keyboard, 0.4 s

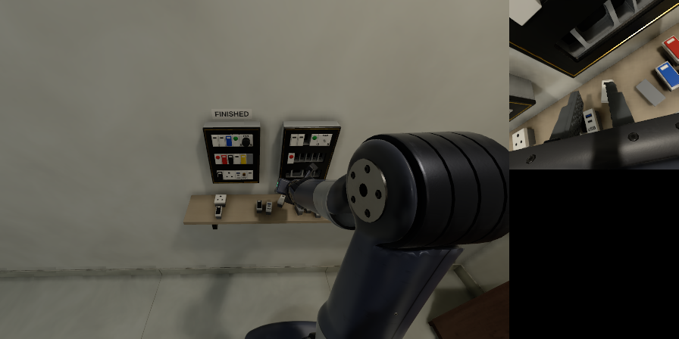R 122 525 521, -4 68 73, 95 25 -18, 31. Base. Camera 1459, 0 64 77, 100 0 0

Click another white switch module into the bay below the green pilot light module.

> a5 f31 w15 k10 e9 l6
